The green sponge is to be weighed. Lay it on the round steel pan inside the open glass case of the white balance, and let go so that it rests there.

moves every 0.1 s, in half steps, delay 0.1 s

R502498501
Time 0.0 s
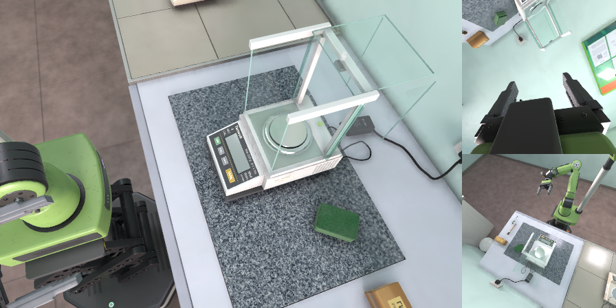C563 R447601268588510546460464584094e344590271

hold
R506498500496500501500
R511498497490502499500
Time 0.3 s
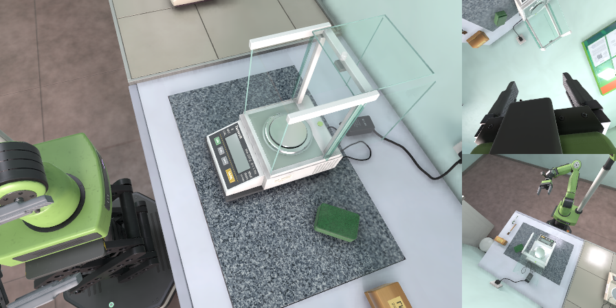C563 R448601268588511546460465585094e344590271

R520496493482504499500
R527494491473506499500
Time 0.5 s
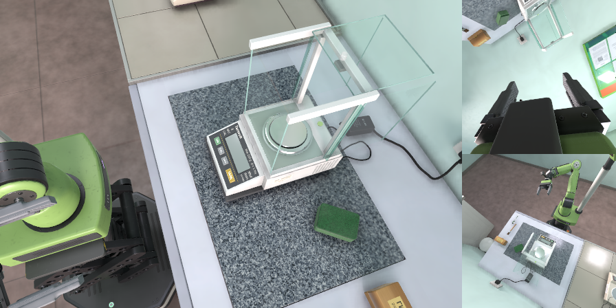C563 R449601267589513545461470587094e345588272

R534492488467506500500e535458524
R542490488459506498500
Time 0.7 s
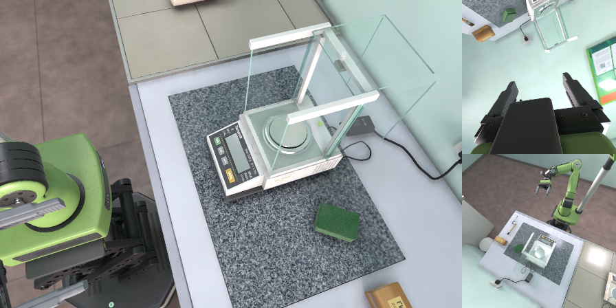C563 R453600266589518541463480591094e349584274

R551490487453506498500
R559488489445506498500e559448536
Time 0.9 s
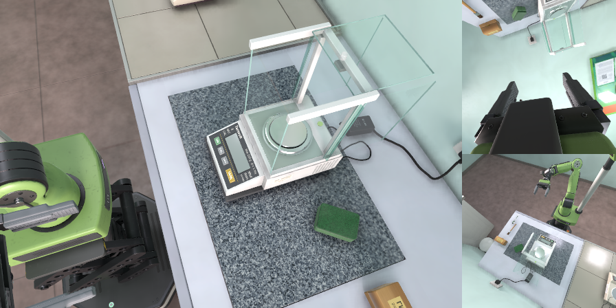C563 R458599265590524536464496593094e354579276

R565490488438504498500e571444544
R572490492432500501500e582446548
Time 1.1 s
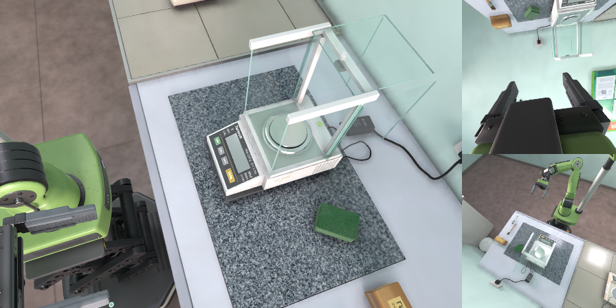C563 R464598263591530528466516592094e361573281

R580492494427496502500e590452551
R589492501423492503500e598456553
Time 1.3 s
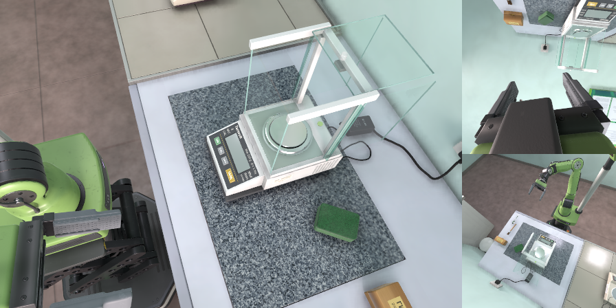C563 R475597263590540519463545581094e370568286

R597498507419488502500e605464557
R602504512417484503500e612472560
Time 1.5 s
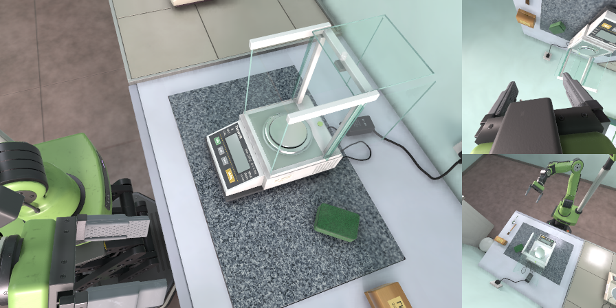C563 R485597263589545511459566563094e381564291

R607514518416478507500
R613522526415474509500
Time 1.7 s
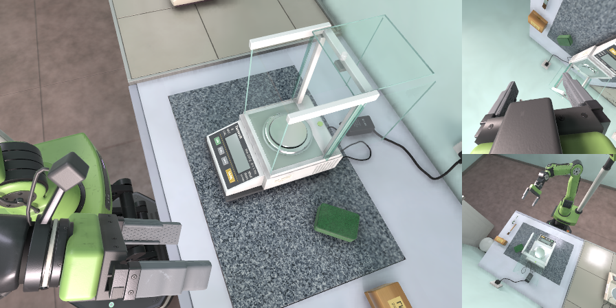C563 R496599266586550504452580536094e394562298

R616532532415470509500
R616544539417466509500
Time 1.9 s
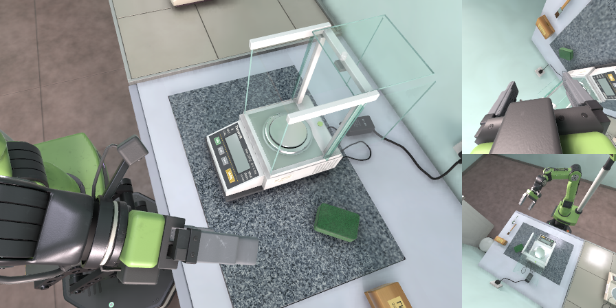C563 R505602268585553499447584513094e407563305

R613558544419462510500
R609570549423458511500
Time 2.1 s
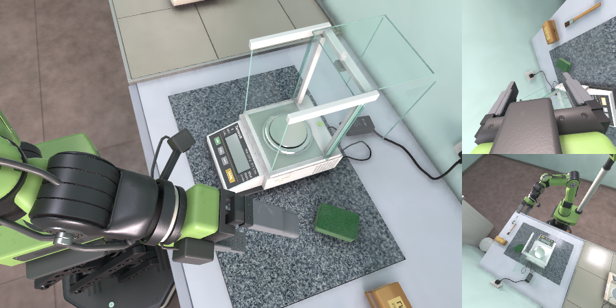C563 R520610274582557494444578473094e419566311

R602582554429456512500
R593592553432456513500
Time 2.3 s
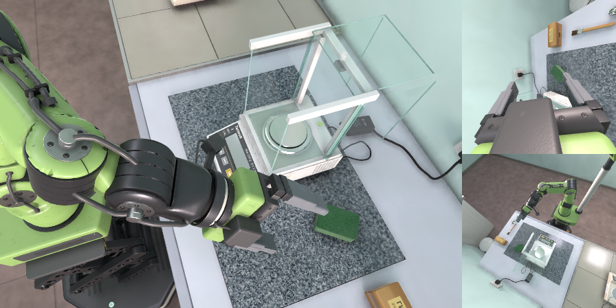C563 R529616278581559493446569452094e431571316

R583600553437456512500
R573604552443458512500
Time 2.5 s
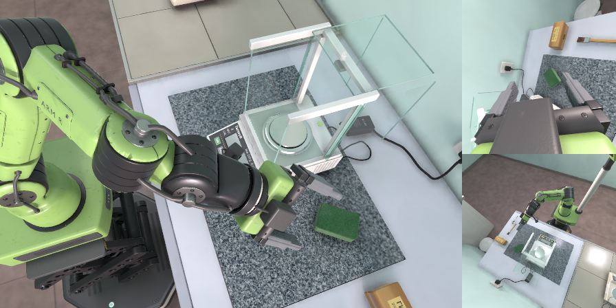C563 R538627284579561492452552429094e440578320

R561604551449458512500
R550604546456460511500
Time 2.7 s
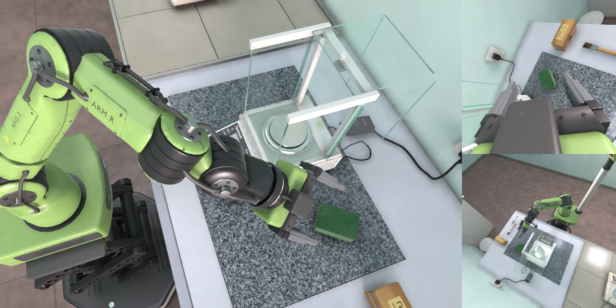C563 R546641291577564493465532412094e448585324

R539600541462464511500
R530592535466466510500
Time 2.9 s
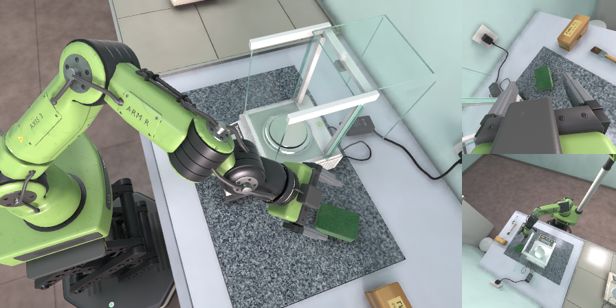C563 R550649294575566493473521406094e454592326

R522582533471470507500
R516570525478476507500
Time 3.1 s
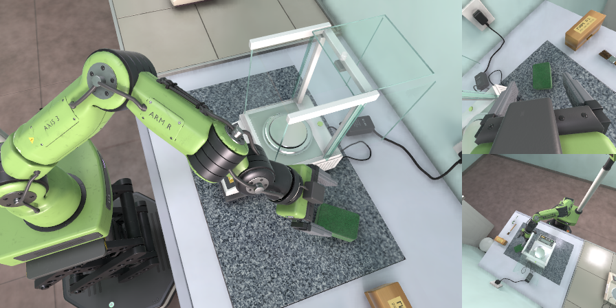C563 R552658297574567495484510402094e458598328

R511558521484480506500
R507542514489486503500
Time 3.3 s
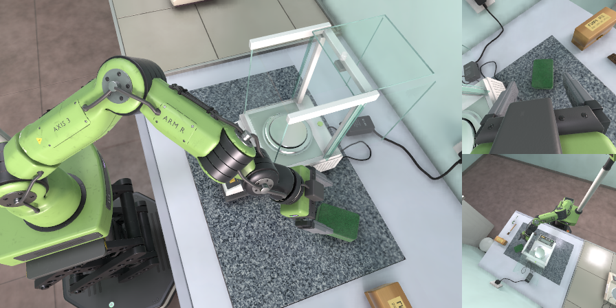C563 R554665300572569496491503400094e460602329

R502524507493492502500
R499508502
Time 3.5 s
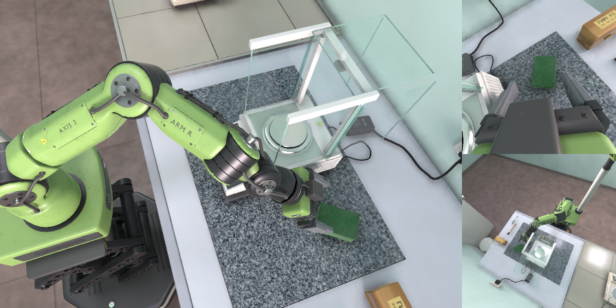C563 R555668301572569496494500400094e461604329

hold
hold
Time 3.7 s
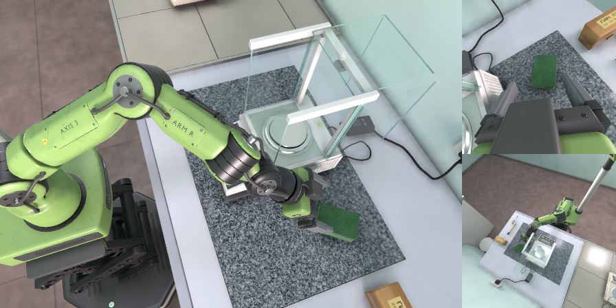C563 R554668301572570496494500400094e461604329

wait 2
R498496499
R496494499
hold
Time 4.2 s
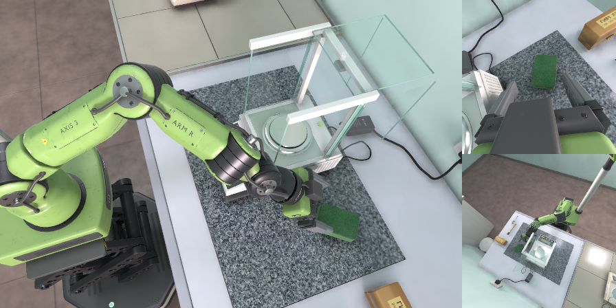C563 R554668301572570496494500400094e461604329

hold
hold
R507506498
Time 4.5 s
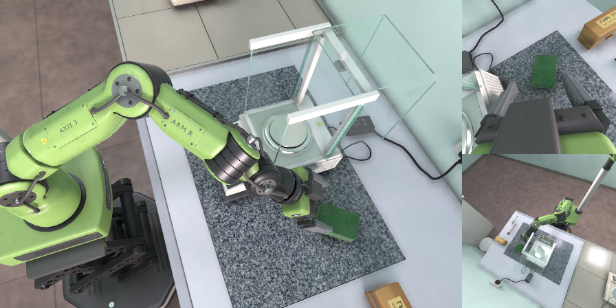C563 R554668301572570496494500400094e461604329

R516516496
R529536493498498499500
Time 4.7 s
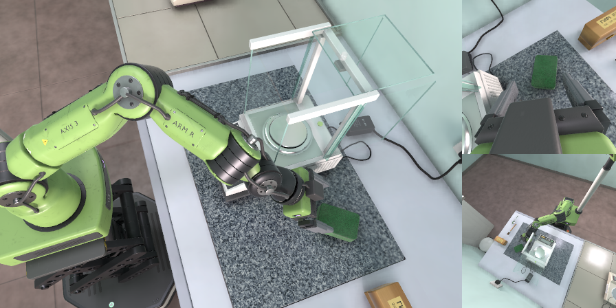C563 R556670300572570496494500400094e462606328

R537550491
R535554493
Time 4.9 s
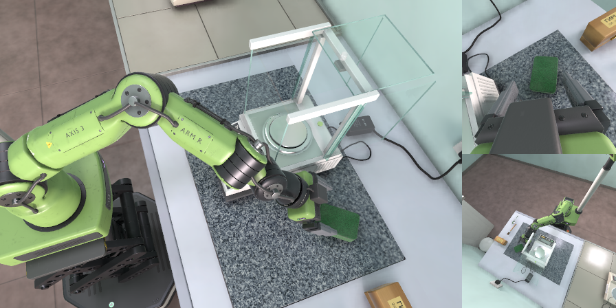C563 R560675300572570496495499400094e465611326

R525548492
R514536493501500498500
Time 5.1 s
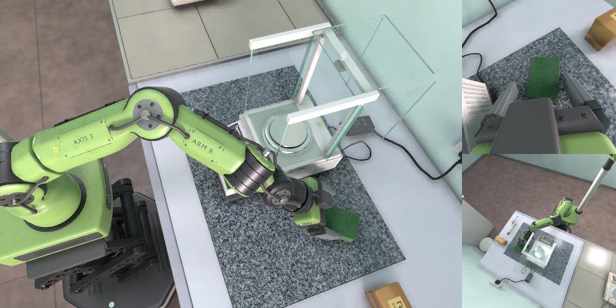C563 R563680299571570496495499400094e468615324

R507522496
R503510497
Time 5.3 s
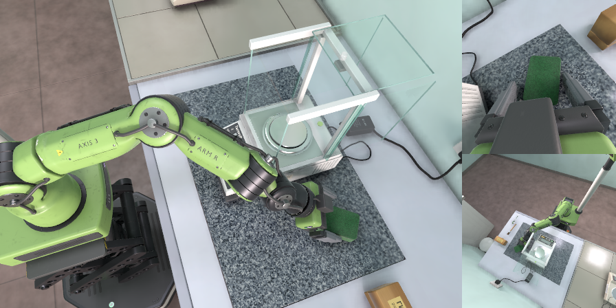C563 R564683298572569496495499400094e469618323

hold
hold
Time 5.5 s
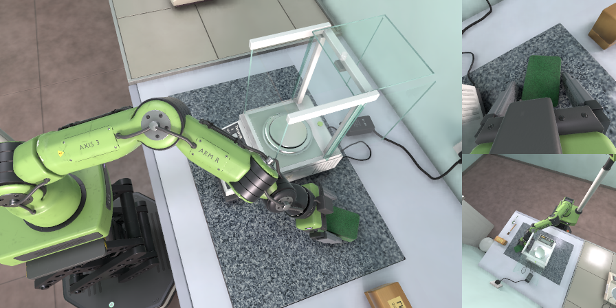C563 R564684298572569496495499400094e469618323

R498496499500500500460
R498496499500500500460
R498496499500500500460
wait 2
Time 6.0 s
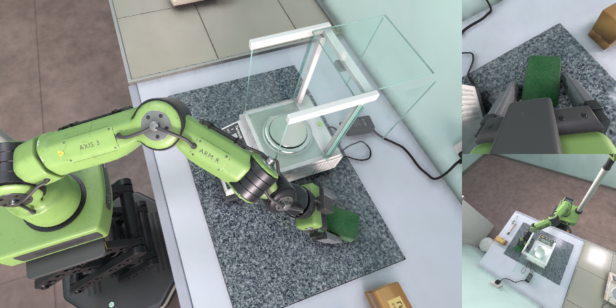C563 R564684298572569496495499400089e469618323

R498498499500500500469
hold
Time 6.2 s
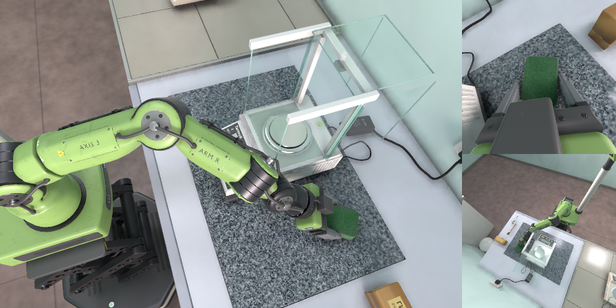C563 R564684298572569496495499400061e469618323

hold
hold
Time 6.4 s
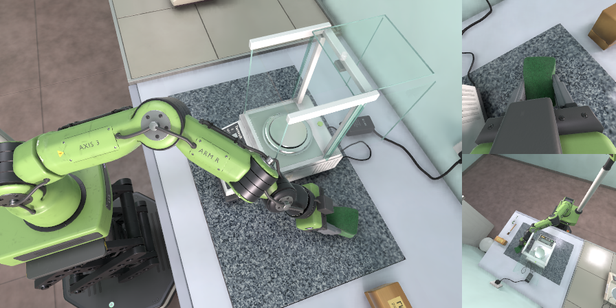C563 R564683298572569496495499400052e469618323

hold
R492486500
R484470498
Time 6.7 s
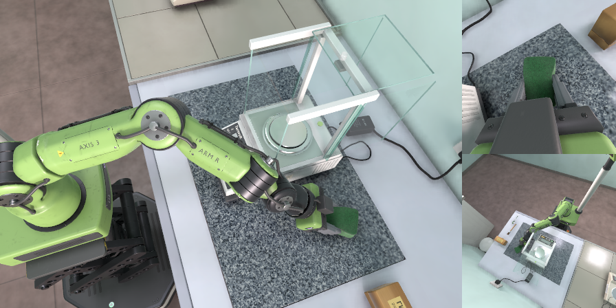C563 R564683298572570496495499400052e469617323

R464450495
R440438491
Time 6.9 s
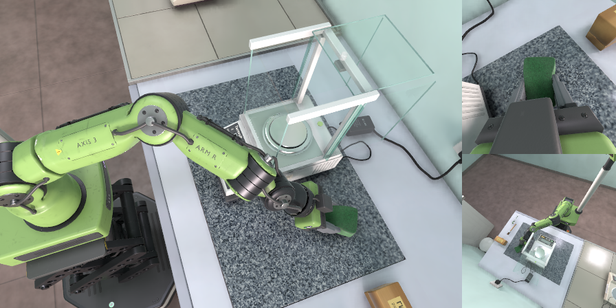C563 R561679298572569496495499400054e467613324

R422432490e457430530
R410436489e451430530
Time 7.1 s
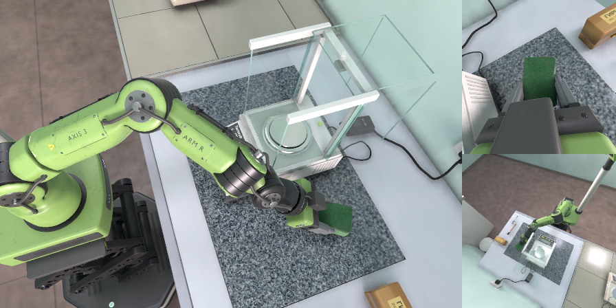C563 R553672297572569496495499400062e462605328

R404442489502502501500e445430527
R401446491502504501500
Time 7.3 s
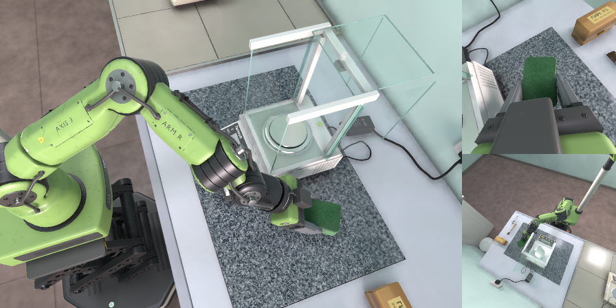C563 R541665296572569496494500400067e456598331

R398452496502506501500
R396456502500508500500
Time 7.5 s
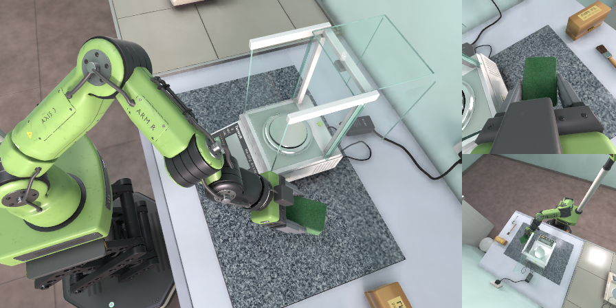C563 R533661296572569495493500400069e450590333

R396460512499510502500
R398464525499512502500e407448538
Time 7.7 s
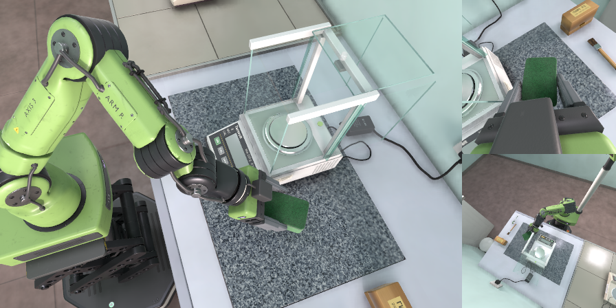C563 R520656298572569492489500401067e441583336

R401472540499512502500e399458546
R407478554500512500500e392468550
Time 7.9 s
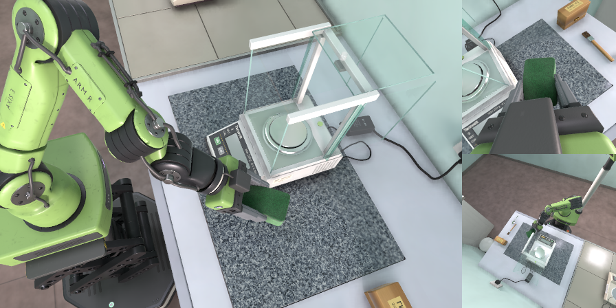C563 R512654301572569490486500401052e430579340

R416482567500512500500e388482555
R424484575500512500500e390498564
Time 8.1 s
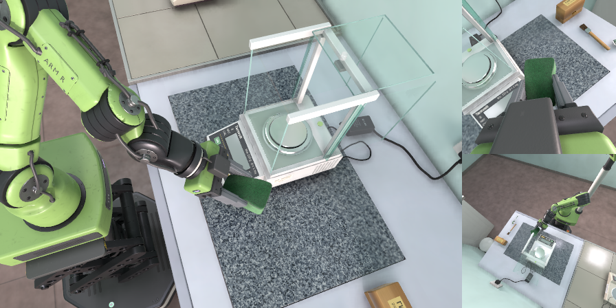C563 R504652308571569487482500402052e419576346

R434488586500512500500e393516569
R445490593500512500500e399530569
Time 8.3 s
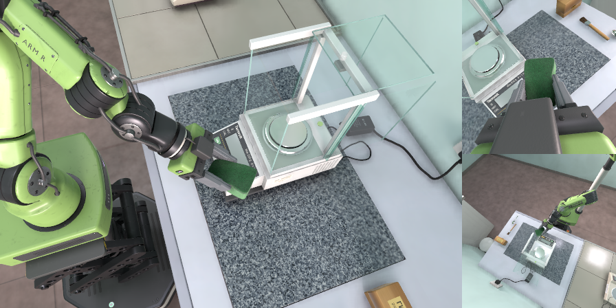C563 R497651317571569484478501402052e408577353

R454494597500510500500e407540564
R462494599500510500500
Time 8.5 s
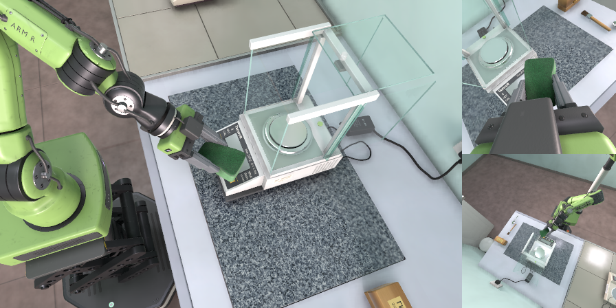C563 R492651327570569482474501403052e398581359

R467496603500508500500
R473496604500508500500
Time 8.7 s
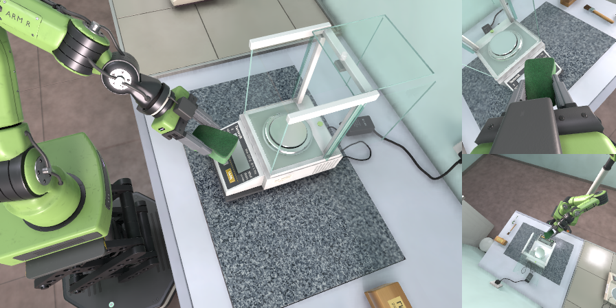C563 R488650341569569479470500404052e390585364

R481498605500508500500
R489498605500508500500
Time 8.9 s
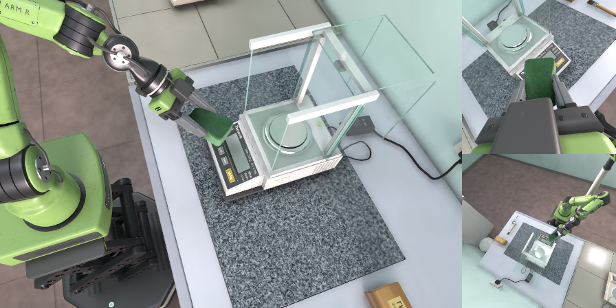C563 R486650349569569477468500405052e385590367

R501500608500508500500e496538530
R512500604500508500500e517538531
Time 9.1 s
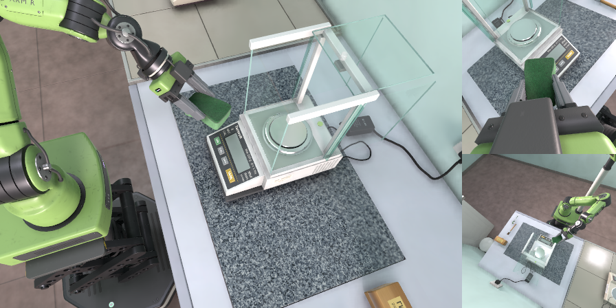C563 R486650361568569475465500406052e384593370

R530500597502510501500e544534530
R550500584502512501500
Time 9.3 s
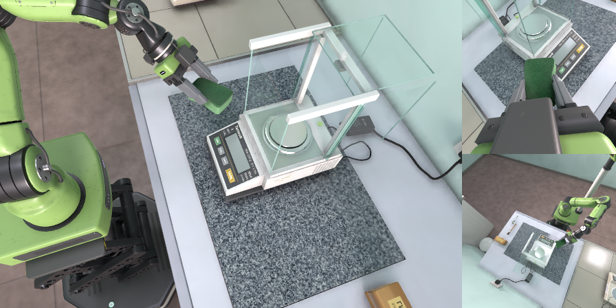C563 R490651374566569472460500408052e388597374

R575500553500516500500
R590500519500518500500
